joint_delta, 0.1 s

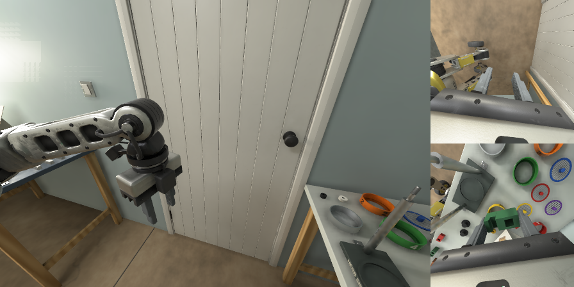R joints 125 71 -118 85 -80 96 -34, 434 -458 212, 1 -1 -100, 72 -69 1, 61. L joints 94 58 -75 130 -76 102 -32, 319 200 201, 0 0 -100, 96 -27 0, 43. Torso joints 373. Base. Camera 129 23 477, 87 23 -44, 26 -97 0

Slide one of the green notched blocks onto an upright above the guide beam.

R578503493554531563533490 L501500501500502501500500 T499 B500500500
